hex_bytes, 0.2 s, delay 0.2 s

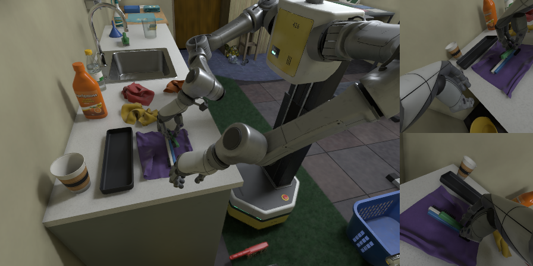R -95 528 585, 0 100 0, -97 0 -25, 7, tips 16 35 135, 25 57 136, 6 59 136, -11 56 131. L -15 503 368, -5 99 11, 99 6 -8, 27, tips 15 -29 134, 25 -72 135, 7 -73 135, -12 -73 131. Base. Camera 1505, 2 66 75, 100 -3 0

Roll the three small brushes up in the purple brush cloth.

8688268437F2790859FFF7F4806804800800800800800800800800800800800800800800800BC7800800800800800800800800800800800800800800800
